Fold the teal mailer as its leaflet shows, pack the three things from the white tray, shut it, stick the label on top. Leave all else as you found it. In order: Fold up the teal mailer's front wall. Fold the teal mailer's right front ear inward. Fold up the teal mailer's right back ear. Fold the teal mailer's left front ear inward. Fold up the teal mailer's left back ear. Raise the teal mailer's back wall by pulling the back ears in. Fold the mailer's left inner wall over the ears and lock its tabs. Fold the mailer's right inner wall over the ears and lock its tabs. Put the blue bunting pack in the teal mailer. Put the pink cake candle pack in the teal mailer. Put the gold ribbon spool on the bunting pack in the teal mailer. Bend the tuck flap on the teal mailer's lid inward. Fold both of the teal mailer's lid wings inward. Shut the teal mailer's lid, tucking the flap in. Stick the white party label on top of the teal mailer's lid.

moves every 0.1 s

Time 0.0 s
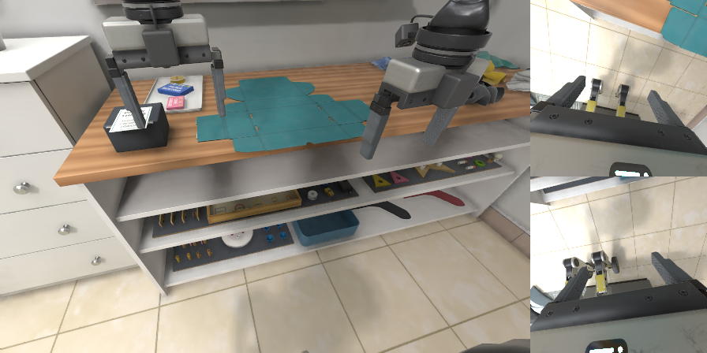C541 R553551326500600500595500530110e608493280 L467541332500600500595500530110e421497277 E482542

hold
E499490
E497465
E494434
E492412
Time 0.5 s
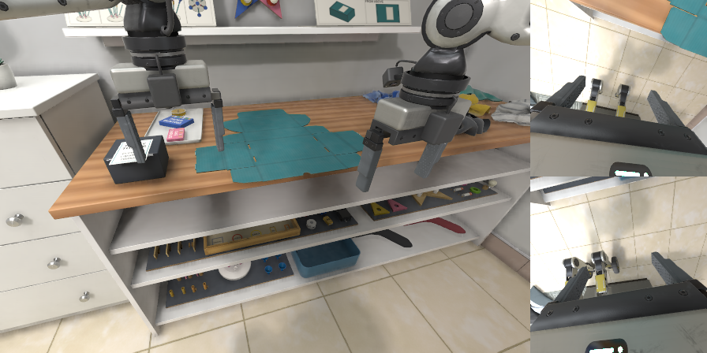C531 R551555325500600500595500532110e607497280 L465545330500600500595500532110e420501275 E482532

E492410
E494430
hold
hold
hold
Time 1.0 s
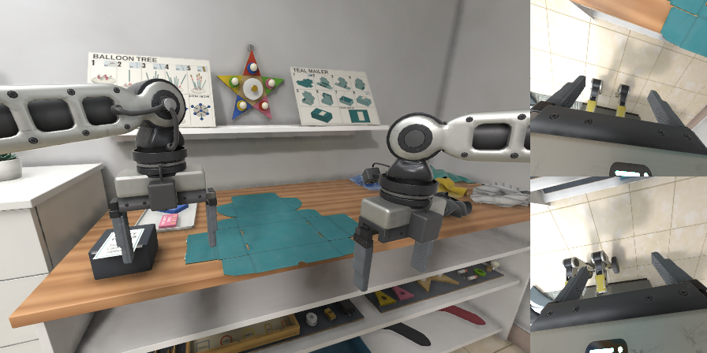C515 R549561325500600500594500534110e606503282 L463551328500600500594500534110e419507271 E480515

hold
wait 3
R500499500 L500499500
R500495500e500495500 L500495500e500495500
R500488500e500488500 L500488500e500488500
R500483500e500482500 L500482500e500482500
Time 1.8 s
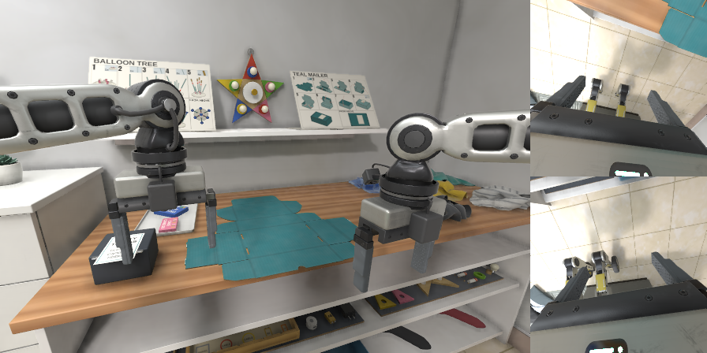C514 R549561325500600500594500534110e606504282 L463551328500600500594500534110e419508271 E480515

R500479500e500479500 L500479500e500479500
R500474500e499477499 L500475500e501477500
R500474500e499478499 L500475500e501478500
R500478500e500479500 L500478500e501479500
R500480500e500479500 L500480500e500479500
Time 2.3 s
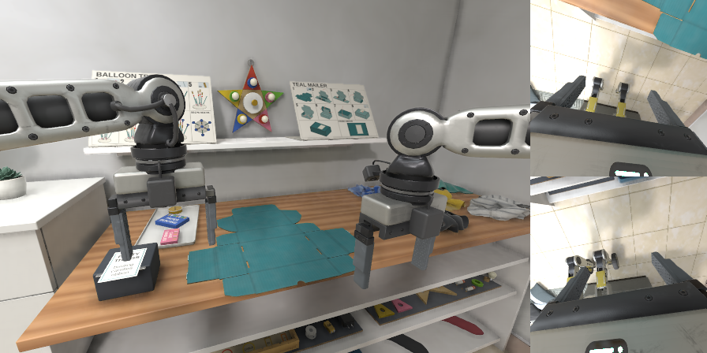C514 R549559325500600500594500534110e606504281 L463549328500600500594500534110e420508271 E480515

R500480500e500479500 L500479500e500479500
R500479500e500479500 L500479500e500479500
R500479500e500479500 L500479500e500479500
R500480500e500480500 L500480500e500480500
R500481500e500480500 L500480500e500481500
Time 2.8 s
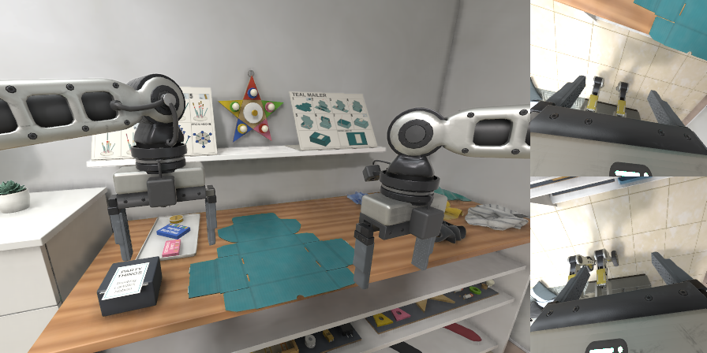C514 R549559325500600500594500534110e606504281 L463549328500600500594500534110e420507271 E480515

R500480500e500480500 L500480500e500480500
R500480500e500480500 L500481500e500480500
R500481500e500481500 L500481500e500481500
R500481500e500481500 L500481500e500481500
R500481500e500481501 L500481500e500481500
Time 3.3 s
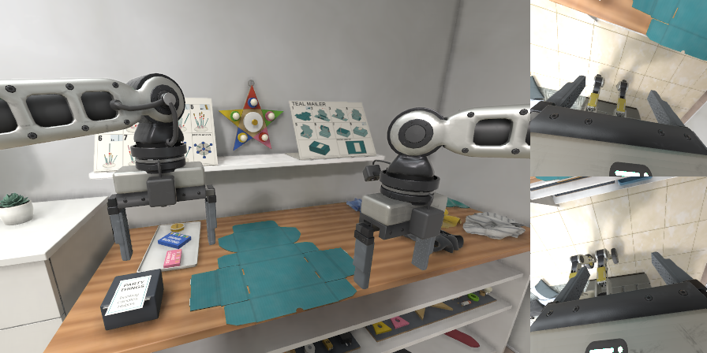C514 R549559325500600500594500534110e606504281 L463549328500600500594500534110e420507271 E480515

R500481500e500481501 L500481500e500481500
R500483500e500481501 L500483500e500481500
R500486500e501482501 L500486500e499482501
R500491500e501487501 L500491500e498487501
hold
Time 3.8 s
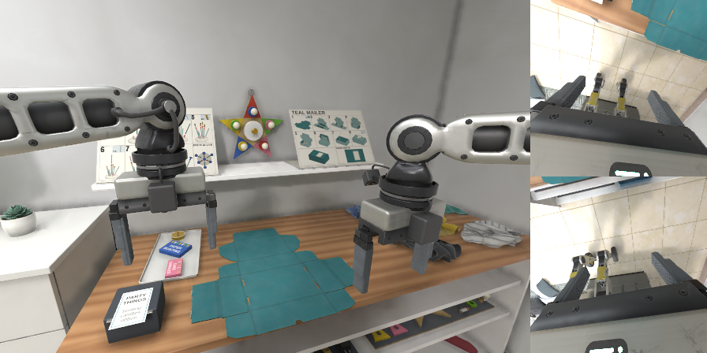C514 R549561325500600500594500534110e606504282 L463551328500600500594500534110e419507271 E480515

hold
hold
hold
hold
B500500499
B500500492
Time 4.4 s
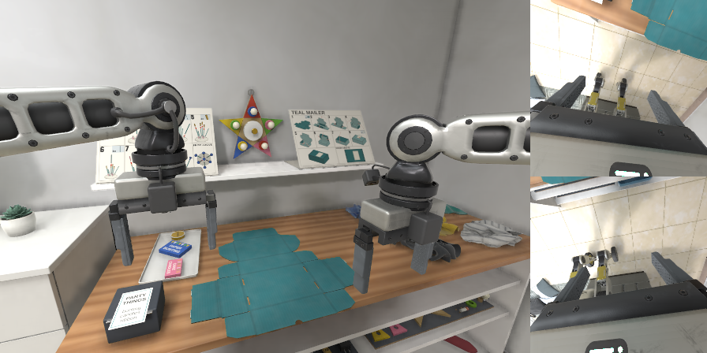C514 R549561325500600500594500534110e606503282 L463551328500600500594500534110e419507271 E480515

B500500480
B500500466
R501500500 B500500454
L501500501 B500500445
R501500499 B500500437
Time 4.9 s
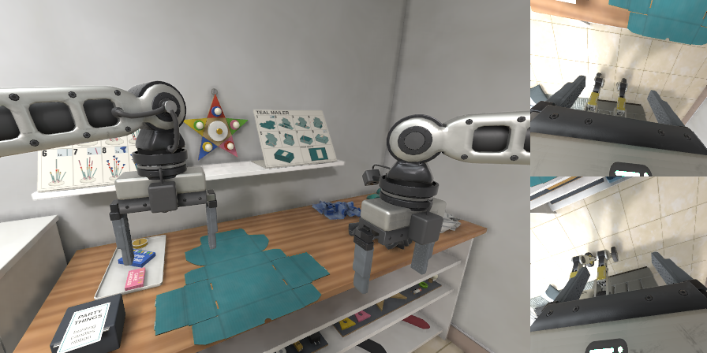C514 R549561325500600500594500534110e605503284 L463551328500600500594500534110e418507269 E480515

L501500500 B500500430
B500500426
R501500500 B500500424
B500500424
B500500427
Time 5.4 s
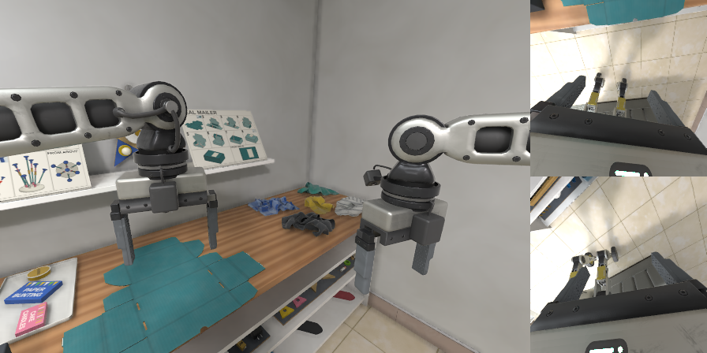C514 R549561325500600500594500534110e605504284 L463551328500600500594500534110e418507269 E480515

B500500432
B500500439
R499499500 B500500448
B500500459
B500500470
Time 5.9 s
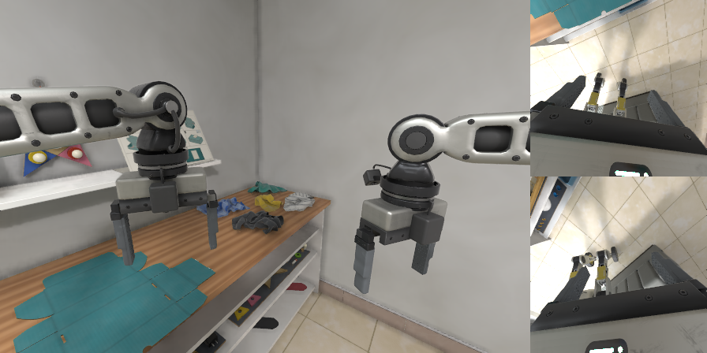C514 R549561325500600500594500534110e606504283 L463551328500600500594500534110e419507271 E480515

R499500500 B500500483
L499500500 B502500492
R499500501 B510500491
R499500501 L499500500 B523500481
B536499469
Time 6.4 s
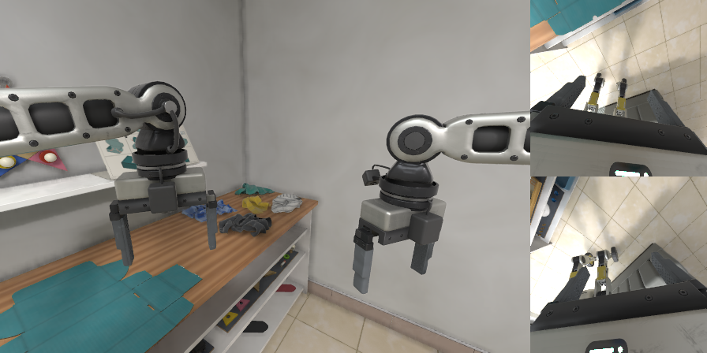C514 R549561326500600500594500534110e606504282 L463551328500600500594500534110e419507269 E480515

B548498459
R501501501 B556497452
B560497448
L501500501 B561497446
B560497447
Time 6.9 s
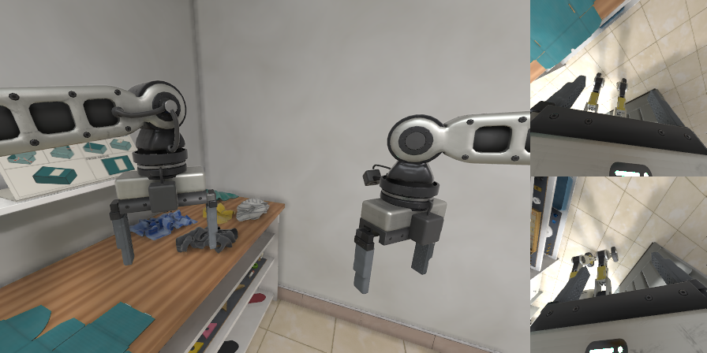C514 R549561325500600500594500534110e606504280 L463551328500600500594500534110e420507267 E480515

L501500500 B555498452
B547498459
B537499468
L500499498 B525499478
B511500490
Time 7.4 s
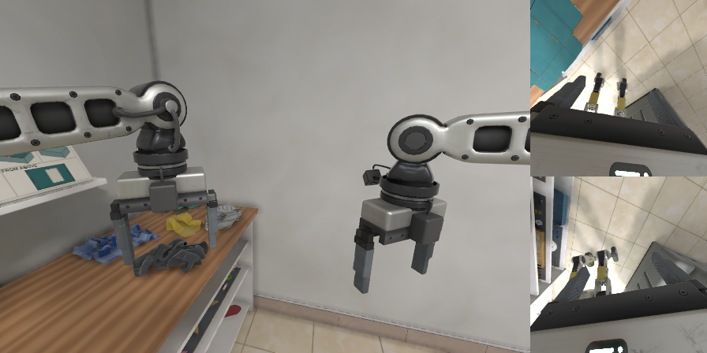C515 R549561325500600500594500534110e606504281 L463551328500600500594500534110e420507270 E480515

R499499499 L499499498 B503500502
B502500514
B506500525
B510500535
B513501544
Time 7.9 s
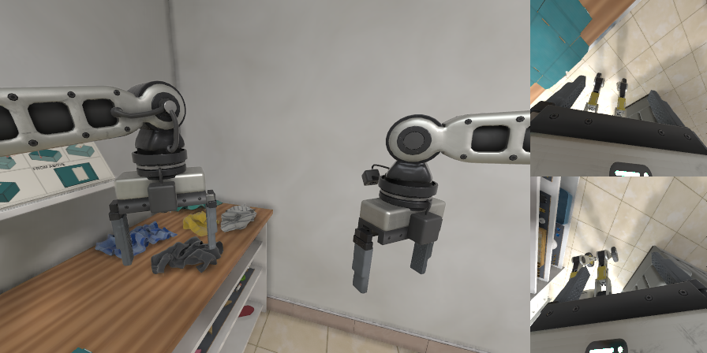C514 R549561326500600500594500534110e607503279 L463551328500600500594500534110e420507272 E480515

R499500500 L499500500 B515501553
B518501561
L499500500 B520501567
L499500500 B521501573
R499500500 B521501577
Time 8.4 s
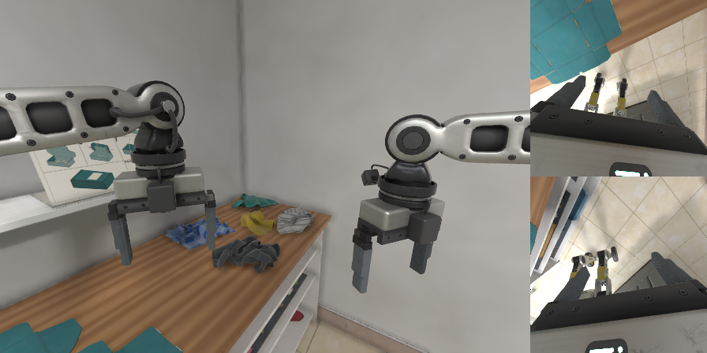C515 R548561326500600500594500534110e608503278 L462551328500600500594500534110e421507273 E480515

B522502579
B522502579
B522502578
B521502576
B520501572
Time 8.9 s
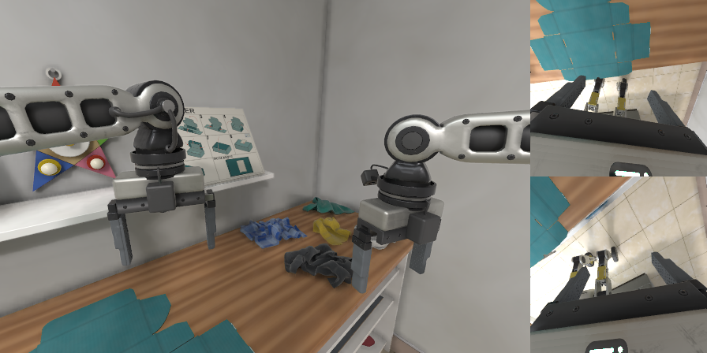C515 R548561326500600500594500534110e608503278 L462551328500600500594500534110e421507272 E480515

B518501567
B517501560
B515501552
B512500544
L501500500 B509500534
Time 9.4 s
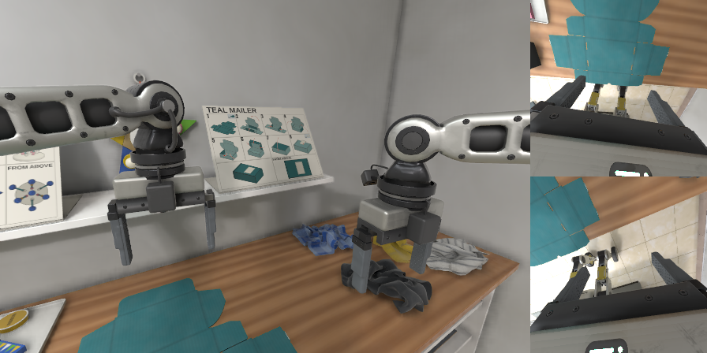C515 R548561326500600500594500534110e607503280 L462551328500600500594500534110e420507272 E480515

R501499499 B506500523
R501500499 B503500512
R502500499 L501500500
hold
hold
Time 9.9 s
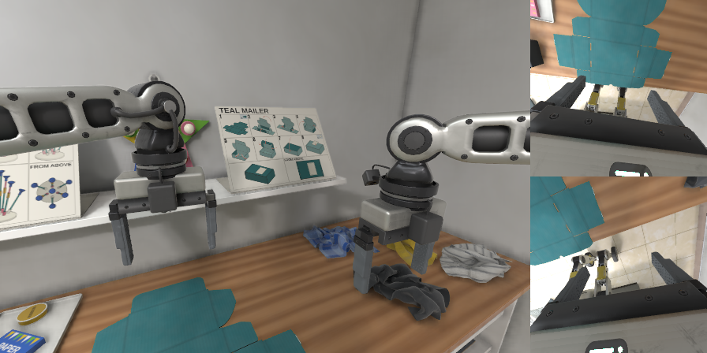C514 R549561325500600500594500534110e606503282 L463551328500600500594500534110e419507271 E480515

L500500500
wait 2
E501503
E513519
E535549
E559581
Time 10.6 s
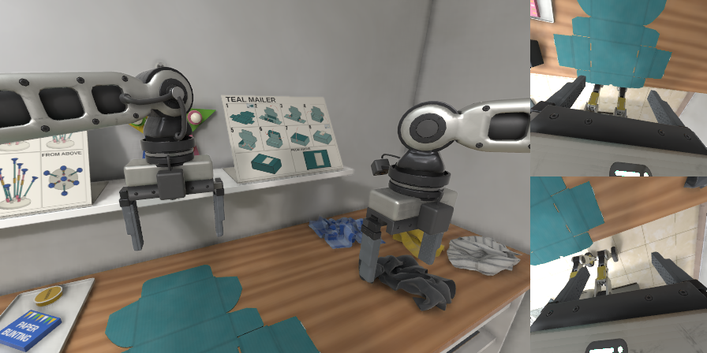C519 R554559323500600500596500530110e609502276 L468549330500600500595500530110e421506276 E483519

E574602
E575604
E561584
E538551
hold
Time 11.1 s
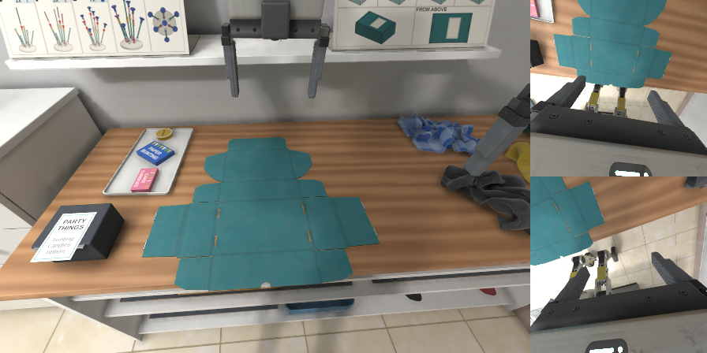C546 R583550302500600500600500495110e618492240 L504540338500600500600500495110e442496303 E503546

hold
hold
hold
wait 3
L502501499500499499500
L505502498499498497500
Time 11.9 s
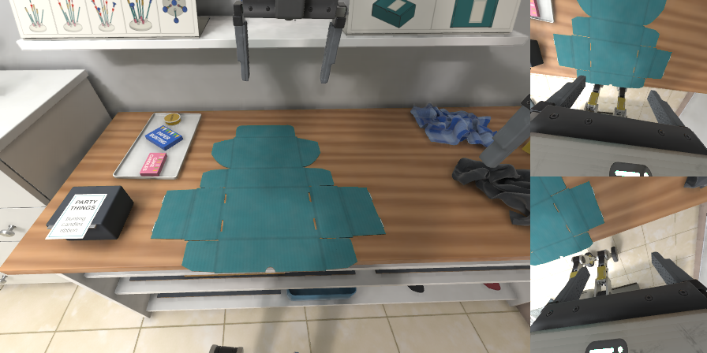C548 R584549300500600500600500493110e619491237 L507539338501600500600499494110e444495304 E504548

L510503495497496494500
L515504493495493492500e498502501
L519504490494491489500e497502501
L524503488492488487500e495504501
L527502485489485485500e495506503
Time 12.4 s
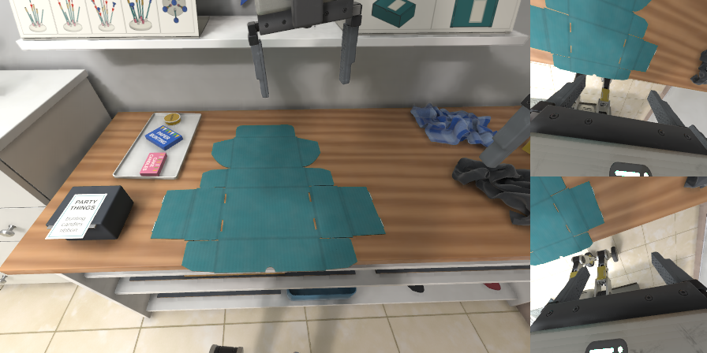C548 R584549300500600500600500493110e619491237 L516541333518598492598483509110e443497305 E504548

L531499483486483483500e494506503
L534495482482480481500e493507503
L536491481478477481500e494509504
L536486482474475481500e492510504
L536480484470473481500e491511504
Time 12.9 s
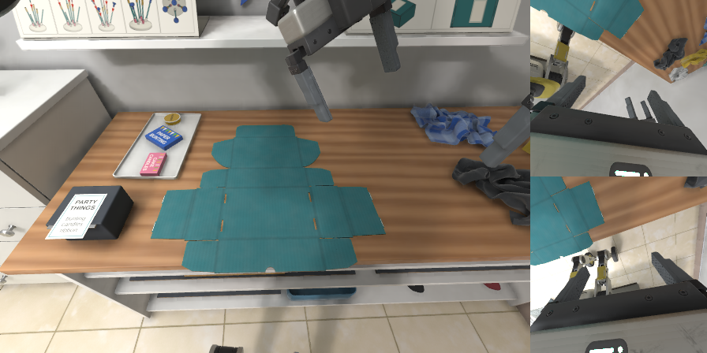C548 R584549300500600500600500493110e619491237 L534537324556579474576465555110e439501307 E504548

L534474488464470482500e490511503
L531469494459469483500e490511503
L527467501454468484500e489512503
L522467510450468485500e488513503
L516470519446468486500e489514503
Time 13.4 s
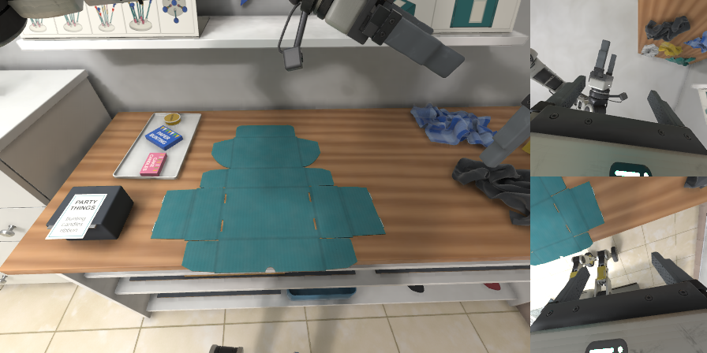C548 R584549301500600500600500493110e619491237 L550521322591533474523515596110e434507309 E504548

L509474529442469487500e488514502
L502483536438469487500e488515502
L495493542436470488500
L488506545434470488500
L482520545434470489500
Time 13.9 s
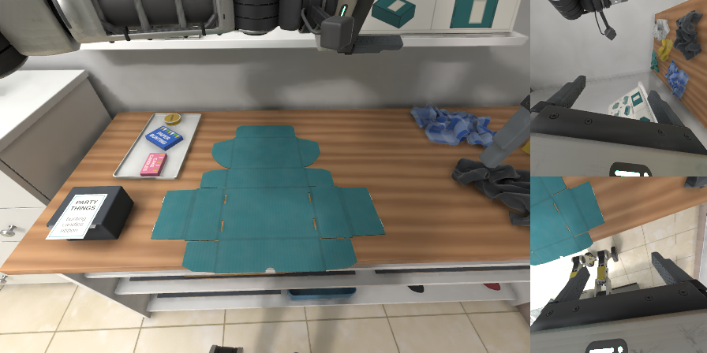C548 R584549300500600500600500493110e619492237 L550515342599501515495596526110e428514309 E504548

L477534541434471489500
L472546535435470490500e488514499
L468556525437469492500e491512499
L464562515440468493500e489511498
L458564509444467496500e488508497
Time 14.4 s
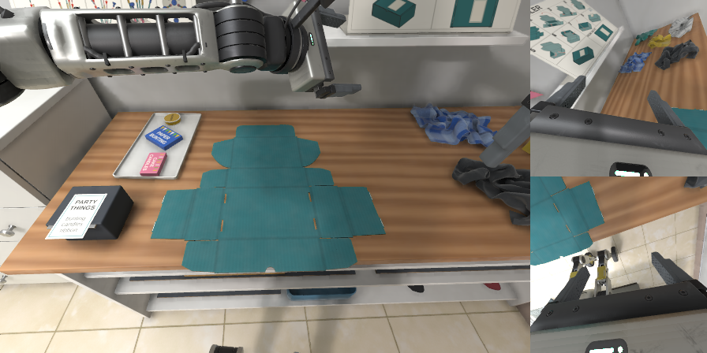C548 R584549300500600500600500493110e619491237 L534541358579530553529559424110e421522309 E504548

L450562505450465499500e487505496
L443557501456465502500
L441551495461466504500
L442545487464467506500
L446539480468469507500
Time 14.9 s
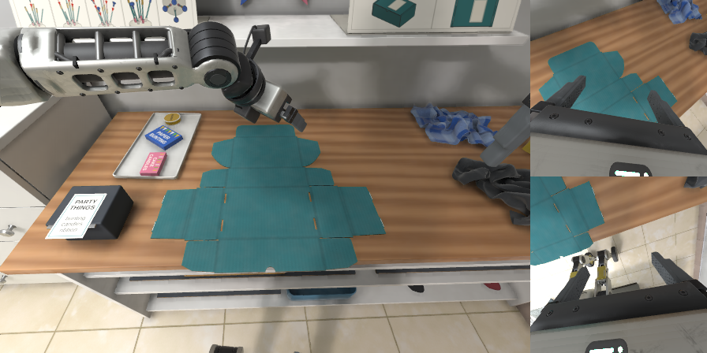C548 R584549300500600500600500493110e619491237 L505570356542577549578498437110e414525306 E504548

L450533475471472508500
L455526472474475508500
L460520472477478508500
L465515472480481509500
L471511474483484508500
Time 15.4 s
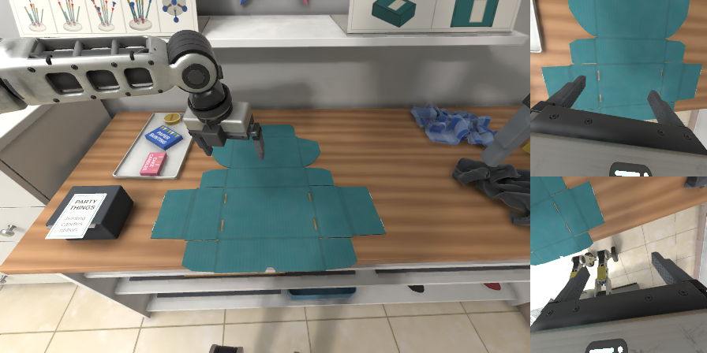C548 R584549300500600500600500493110e619491237 L481584341512597519598491482110e408526303 E504548

L476507478486487507500
L480504481488490506500
L486502486491492505500
L491501491494495503500
L495501495497497502500
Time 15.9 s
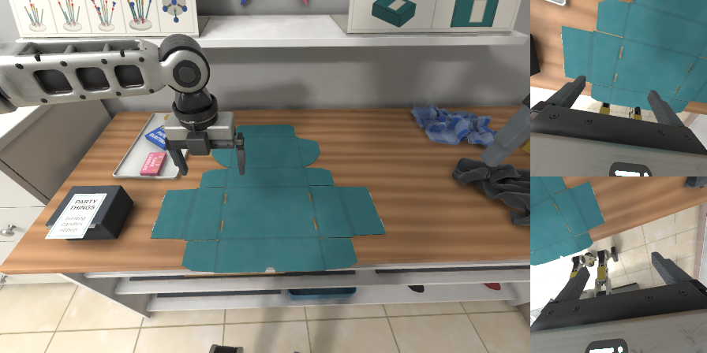C548 R584549300500600500600500493110e619491237 L472586332501600501600499501110e406526302 E504548

hold
hold
hold
hold
R502501499
R506503498500501501500
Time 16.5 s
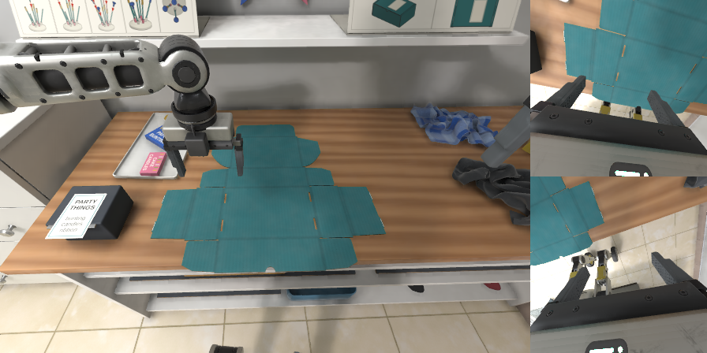C548 R585549300500600500600500493110e619492237 L471586331500600500600500502110e406526302 E504548

R509505497500502501500
R512507496501503501500e506509491
R513510495501504502500e508513489
R514513494500504503500e510519489
R514517493499503503500e511523488
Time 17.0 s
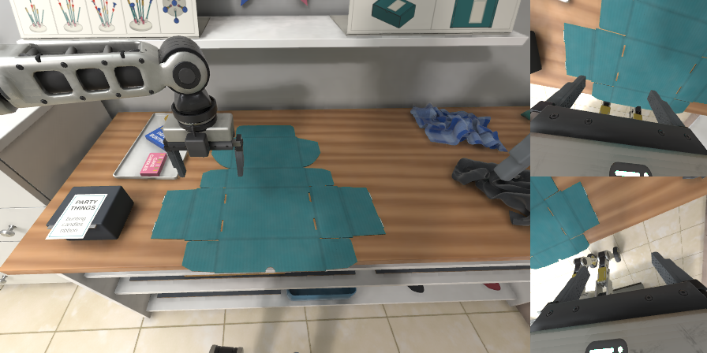C548 R592555298496600501599504486110e623499232 L471586331500600500600500502110e406526302 E504548

R513520493500502503500e510526489
R510523493500502504500e510530490
R506526493499501505500
R500530495499499506500e508537498
R493532497499497506500e507541501
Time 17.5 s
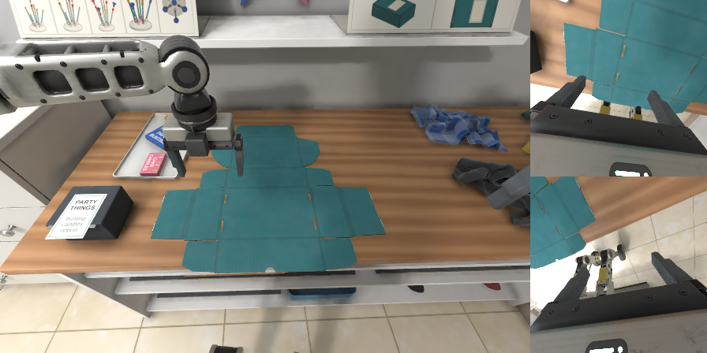C548 R594569294486599500598514486110e628516228 L471586331500600500600500502110e406526302 E504548

R486533499499494506500e505542508
R479534501499492505500e503544513
R472533504499490505500e499544519
R465530507500487504500e495542526
R459526510501484503500e492538532
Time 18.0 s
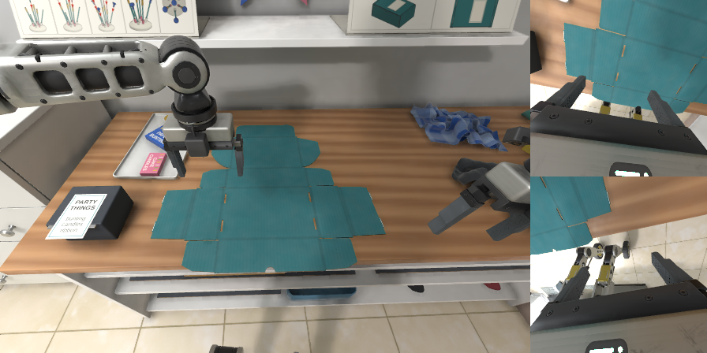C548 R580586297478597495597523504110e629540236 L471586331500600500600500502110e406526302 E504548

R454523510502481502500e488533537
R451518510503479500500e484528542
R449514510505478498500e480521546
R449510509506477495500e477515549
R451506508507475493500e474508550
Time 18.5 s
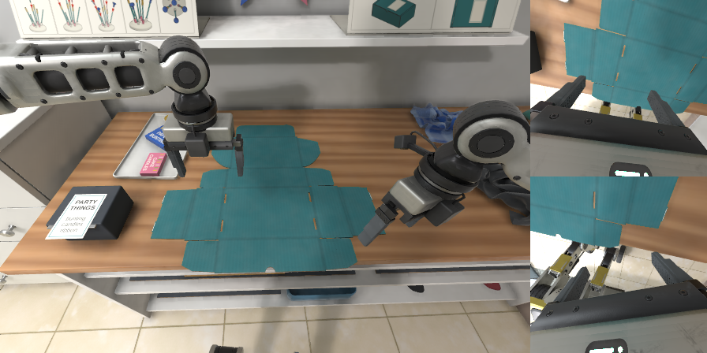C548 R553594302485599494588516545110e619554259 L471586331500600500600500502110e406526302 E504548

R455503507509475492500e472500548
R459501505510475491500e471493545
R464499504511476489500e469488543
R469498504512477487500e468483540
R474498504512478487500e468480535
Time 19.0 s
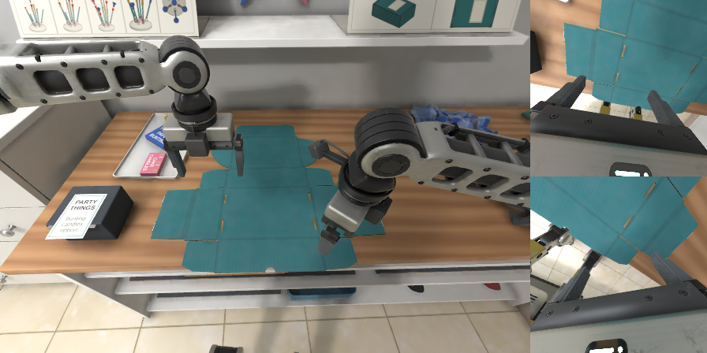C548 R533594305505599512559487580110e603550284 L471586331500600500600500502110e406526302 E504548

R478497505512479487500e468477531
R483496505512480486500e469475527
R487495506512482486500e470476522
R491495506512484487500e473477517
R494495506511486488500e475478513
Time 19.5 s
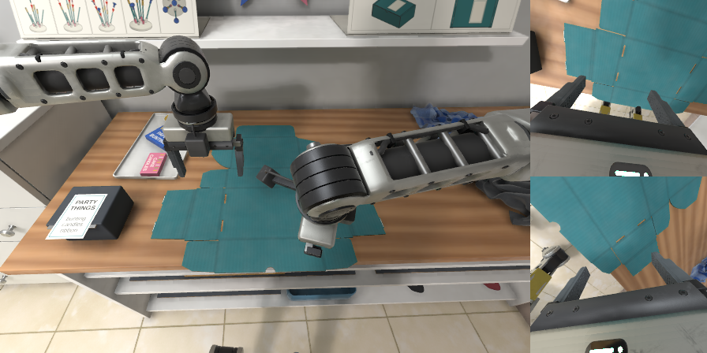C548 R525592308521590538522457588110e586537298 L471587331500600500600500502110e406526302 E504548

R495495506510488489500e477478511
R496495506509490491500e480481508
R498496505507492492500e486485506
R499496504505494494500e489488503
R500498503504496496500e491491502
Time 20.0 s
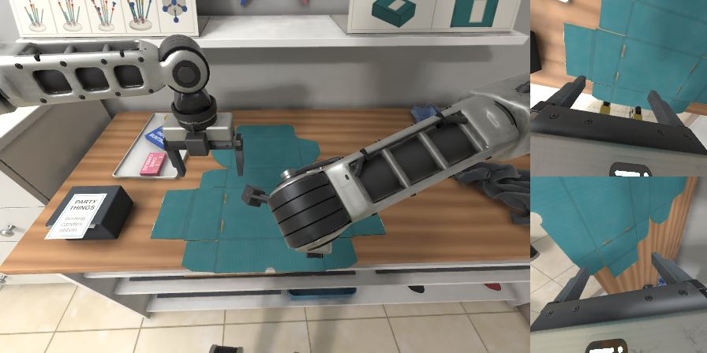C548 R524589311527580554501444583110e576526302 L471585331500600500600500502110e406525302 E504548

R500499502502498497500
R500498501501499499500
hold
R500500500
hold
R500501500500500500495 L500500500
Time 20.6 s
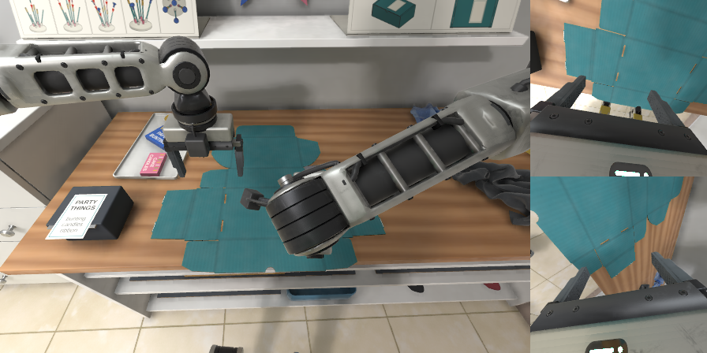C548 R524590311527578556498443582110e575526302 L471586331500600500600500502110e406526302 E504548

R499504497e496499501 L504506502
R498508494500500500487e492499502 L510514504
R497513491e488499503 L517523506
R496518488500500500486e482498504 L523530508
R495522485e482506505 L526536509
